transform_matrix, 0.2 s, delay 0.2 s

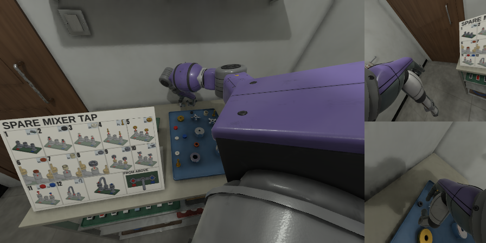R 398 -601 56, 0 0 -100, -73 -69 0, 14, tips 17 27 107, 17 68 108, 7 43 74, -10 40 66. L 401 291 319, 0 0 -100, -100 0 0, 96, tips 15 12 123, 21 -106 124, 4 -106 125, -13 -107 122. Base. Head -59 43. Camera 123 -72 484, 37 -64 -68, -86 -51 0
right matrix: 0.685 -0.728 0.004 0.398 -0.728 -0.685 0.002 -0.601 0.001 -0.004 -1.000 0.056; gripper: 0.014; thumb: 0.017 0.027 0.107; index: 0.017 0.068 0.108; middle: 0.007 0.043 0.074; ring: -0.010 0.040 0.066
left matrix: 0.000 -1.000 0.002 0.401 -1.000 0.000 -0.003 0.291 0.003 -0.002 -1.000 0.319; gripper: 0.096; thumb: 0.015 0.012 0.123; index: 0.021 -0.106 0.124; middle: 0.004 -0.106 0.125; ring: -0.013 -0.107 0.122
base: 0.000 0.000 0.000
head: -1.038 0.742

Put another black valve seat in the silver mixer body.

right matrix: 0.634 -0.773 -0.005 0.384 -0.773 -0.634 -0.001 -0.616 -0.002 0.004 -1.000 0.031; index: 0.017 0.067 0.108
left matrix: 0.000 -1.000 0.002 0.402 -1.000 0.000 -0.003 0.291 0.003 -0.002 -1.000 0.319
head: -1.037 0.742
